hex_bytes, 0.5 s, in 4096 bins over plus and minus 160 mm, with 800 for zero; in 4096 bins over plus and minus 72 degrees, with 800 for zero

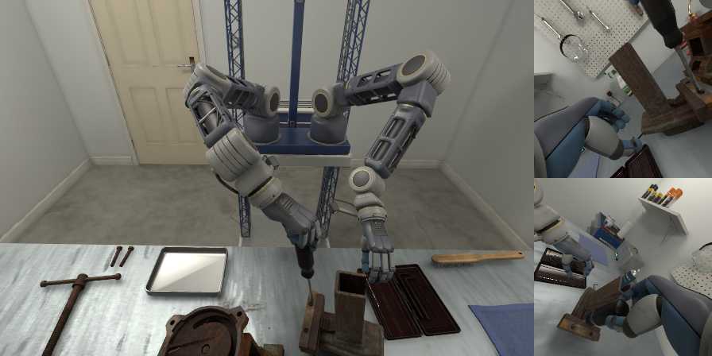R 72 407 368, 20 98 -1, 80 -18 -57, 14, tips 12 21 104, 12 58 105, 5 38 53, -9 36 47. L 237 536 396, -8 90 -42, -8 42 91, 30, tips 13 -18 105, 18 -61 105, 3 -60 105, -10 -61 102. Camera 667, 0 57 82, 100 0 0

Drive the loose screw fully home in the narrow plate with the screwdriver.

7F48108217D77FAD3CFFD8008008008008008008008008008008008007FF8008008008008009FA800800800800800800800800800800800800
